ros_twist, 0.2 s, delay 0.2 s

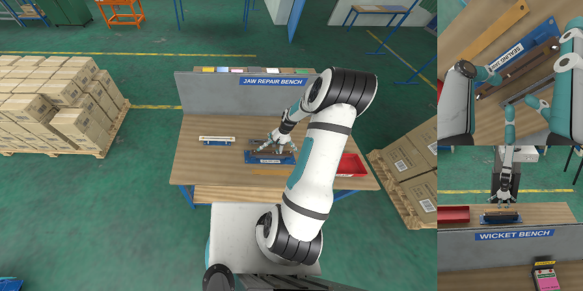R 556 -145 147, -1 0 -100, 100 -1 -1, 51, tips 0 -34 134, 111 -36 131, 20 27 134, -20 27 134, -113 -37 129. Base. Camera 15 188 944, 56 1 -83, 3 -100 0

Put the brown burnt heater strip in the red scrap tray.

twist: {linear: {x: 0.002, y: -0.003, z: 0.002}, angular: {x: 0.00, y: 0.00, z: 0.00}}
gripper: {position: 0.051}
thumb: {thumb_x: 0.000, thumb_y: 0.000, thumb_z: 0.000}
index: {index_x: 0.000, index_y: 0.000, index_z: 0.000}
middle: {middle_x: 0.000, middle_y: 0.000, middle_z: 0.000}
ring: {ring_x: 0.000, ring_y: 0.000, ring_z: 0.000}
little: {little_x: 0.000, little_y: 0.000, little_z: 0.000}
cmd_vel: {linear: {x: 0.000, y: 0.000}, angular: {z: 0.00}}
